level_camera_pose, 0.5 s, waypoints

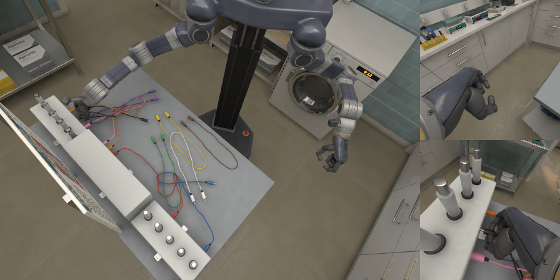R -478 935 584, -18 92 -34, -68 14 72, 2, tips 15 34 106, 18 57 108, 6 45 63, -10 43 56, -22 42 51. L 538 851 370, -39 91 -16, -38 0 92, 9, tips 17 -30 106, 18 -65 108, 7 -43 74, -10 -40 66, -21 -39 60. Base. Camera 982, 9 88 47, 100 -10 0
R381734396482592466432514572002t500500500i500500500m500500500r500500500l500500500 L634713342461591484462500592009t500500500i500500500m500500500r500500500l500500500 B500500500

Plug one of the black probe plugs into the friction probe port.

R379734395480592467437514577000t504521487i505480485l501499501
